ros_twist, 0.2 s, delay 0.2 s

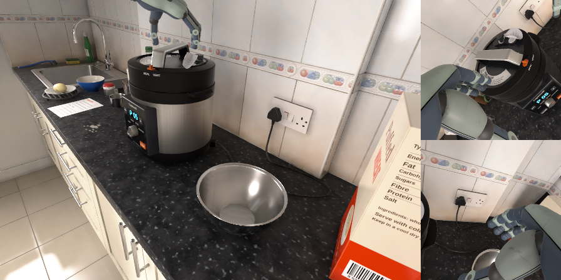R 613 -230 416, 30 29 -91, 79 -61 6, 70, tips 13 -1 104, 18 81 105, 3 81 105, -10 82 102. L 468 -31 496, 0 0 -100, -100 0 0, 81, tips 13 10 103, 18 -89 104, 3 -89 105, -11 -90 102. Camera 291 -688 490, 61 62 -50, 73 -68 5

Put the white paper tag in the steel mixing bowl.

right_twist: {linear: {x: 0.164, y: 0.132, z: -0.041}, angular: {x: 0.34, y: -0.19, z: -0.53}}
right_gripper: {position: 0.070}
right_thumb: {thumb_x: 0.000, thumb_y: 0.000, thumb_z: 0.000}
right_index: {index_x: 0.000, index_y: 0.000, index_z: 0.000}
right_middle: {middle_x: 0.000, middle_y: 0.000, middle_z: 0.000}
right_ring: {ring_x: 0.000, ring_y: 0.000, ring_z: 0.000}
left_twist: {linear: {x: 0.000, y: 0.000, z: 0.000}, angular: {x: 0.00, y: 0.00, z: 0.00}}
left_gripper: {position: 0.081}
left_thumb: {thumb_x: 0.000, thumb_y: 0.000, thumb_z: 0.000}
left_index: {index_x: 0.000, index_y: 0.000, index_z: 0.000}
left_middle: {middle_x: 0.000, middle_y: 0.000, middle_z: 0.000}
left_ring: {ring_x: 0.000, ring_y: 0.000, ring_z: 0.000}
